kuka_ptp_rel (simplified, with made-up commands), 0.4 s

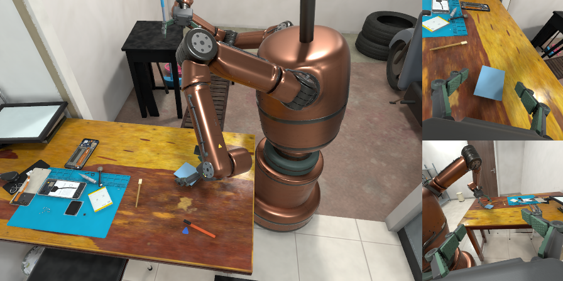R joints 59 46 -5 84 -58 90 -60, 604 -125 291, -12 96 -27, 98 15 13, 138. L joints 127 34 128 122 -79 -94 27, 472 437 54, 62 -35 -70, -49 -87 0, 122. Torso joints 209. Camera 317 1023 842, 9 -68 -72, -99 -13 0

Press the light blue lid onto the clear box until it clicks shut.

R: PTP_REL {A1 -0.12, A2 -0.08, A3 -0.07, A4 -0.11, A5 -0.06, A6 0.01, A7 -0.16}
L: PTP_REL {A1 5.02, A2 2.71, A3 -9.79, A4 0.07, A5 -9.05, A6 -4.04, A7 0.51}
L: GRIP(138.0)
SET_torso({t1 1.1})
